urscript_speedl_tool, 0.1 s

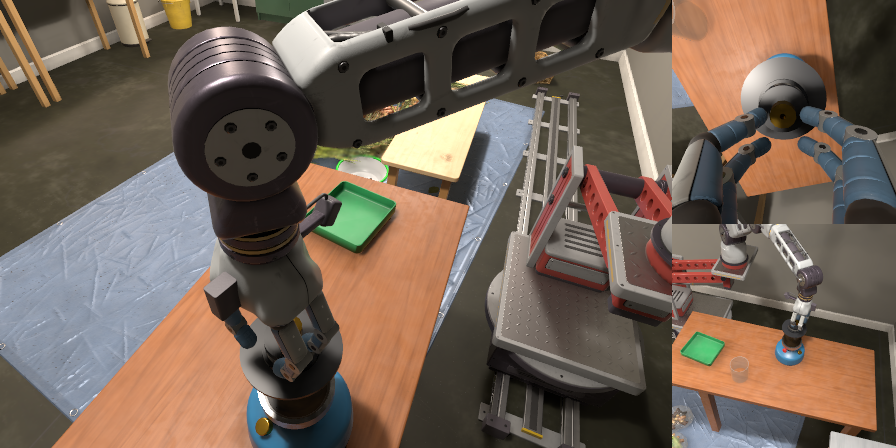R -56 363 209, -1 100 1, 79 1 -61, 33, tips 18 -24 146, 18 25 146, -18 23 146, -18 -23 146. Camera 1337, 1 69 72, 100 -1 0

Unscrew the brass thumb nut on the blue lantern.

speedl(in_tool([0.011, -0.044, -0.007, 0.00, 0.07, 2.26]), a=5)
rq_move(188)
set_thumb([0.000, 0.000, 0.000])
set_index([0.000, 0.000, 0.000])
set_middle([0.000, 0.010, 0.000])
set_ring([0.000, -0.018, 0.000])
